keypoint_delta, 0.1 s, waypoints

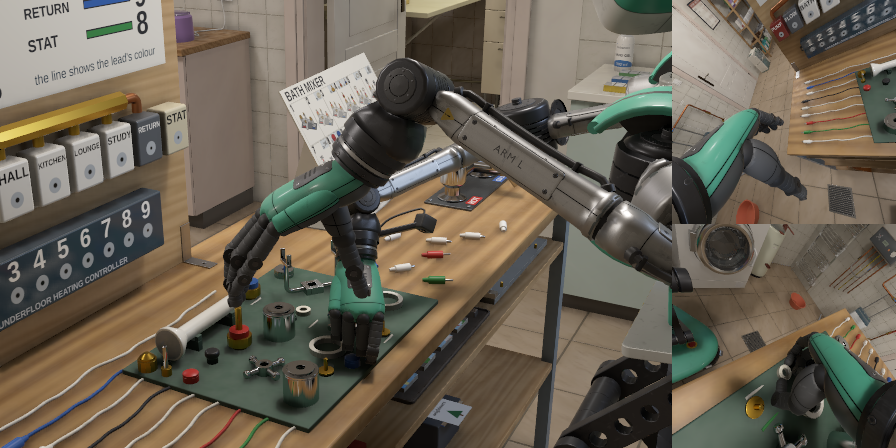R 43 645 1132, 0 100 1, 3 1 -100, 11, tips 17 28 106, 18 65 108, 6 43 74, -10 41 66, -22 39 60. L -36 375 795, -1 100 0, 100 1 -2, 96, tips 15 12 123, 21 -106 124, 4 -106 125, -13 -107 122, -28 -104 102. Base. Camera 648, 0 36 93, 100 0 0

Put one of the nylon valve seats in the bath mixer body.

R500500501500500494500499503t500500499i500498499m500500499r500500499l501500500 L500500500 B500500500
